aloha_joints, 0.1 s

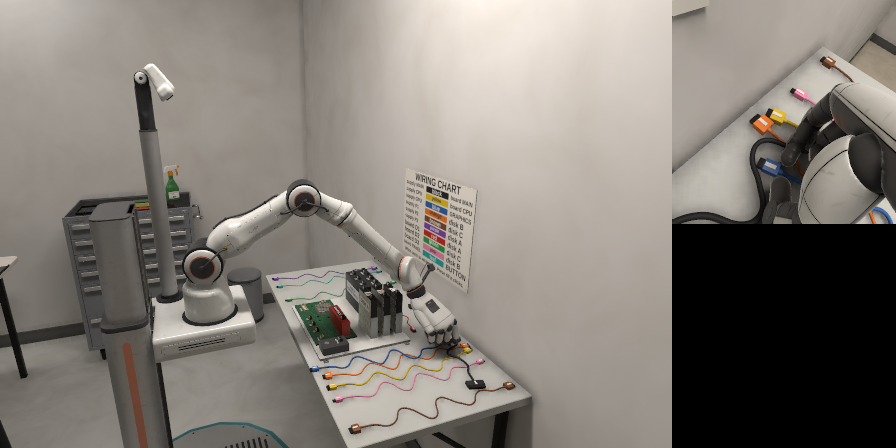R joints 12 53 81 139 -32 -62, 795 -205 14, 24 18 -95, 26 -96 -12, 6, tips 24 46 155, 26 84 157, 9 63 90, -14 61 80, -31 59 73. Torso joints 535. Base. Camera 25 -1247 814, 33 90 -29, 94 -35 -1
[0.206, 0.920, 1.412, 2.426, -0.554, -1.084, 0.05, 0.024, 0.046, 0.155, 0.026, 0.084, 0.157, 0.009, 0.063, 0.090, -0.014, 0.061, 0.080, -0.031, 0.059, 0.073, 0.535, 0.000, 0.000, 0.000]

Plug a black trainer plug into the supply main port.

[0.207, 0.900, 1.417, 2.451, -0.566, -1.106, 0.11, 0.024, 0.040, 0.154, 0.025, 0.092, 0.156, 0.009, 0.060, 0.101, -0.014, 0.059, 0.085, -0.031, 0.057, 0.078, 0.535, 0.000, 0.000, 0.000]
